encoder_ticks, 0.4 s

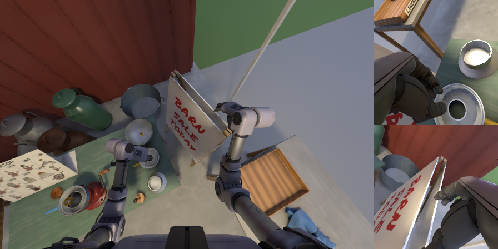R joints 15 -8 123 10 -105 -25, 480 -189 395, 0 0 -100, 87 50 0, 96, tips 15 -12 123, 26 105 124, 5 106 125, -16 106 122, -40 102 103. L joints -9 13 113 39 -106 -92, 301 279 186, 4 20 -98, 24 95 21, 14, tips 15 -32 125, 22 -61 125, 5 -61 126, -11 -40 66, -27 -37 59. Torso joints 619. Base. Head 0 69. Camera 216 0 987, 36 0 -93, 0 -100 0
2215,1955,3445,2162,856,1765,96,15,-12,123,26,105,124,5,106,125,-16,106,122,-40,102,103,1941,2195,3331,2489,842,996,14,15,-32,125,22,-61,125,5,-61,126,-11,-40,66,-27,-37,59,619,0,0,2048,2048,2830

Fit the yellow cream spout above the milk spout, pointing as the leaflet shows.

2215,1956,3445,2164,856,1766,96,15,-12,123,26,105,124,5,106,125,-16,106,122,-40,102,103,1972,2060,3164,2341,1016,1044,14,15,-32,125,22,-61,125,5,-61,126,-12,-41,65,-28,-37,59,619,0,0,2048,2047,2830
